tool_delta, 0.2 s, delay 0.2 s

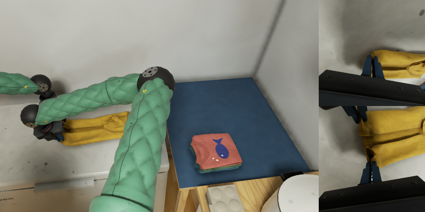R -421 899 638, 17 97 19, 96 -21 20, 4. L -444 899 752, 23 97 -11, 96 -20 20, 5. Camera 945, 2 73 69, 100 -3 0

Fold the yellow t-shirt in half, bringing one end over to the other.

R508554447505500501496 L492553447505500499499
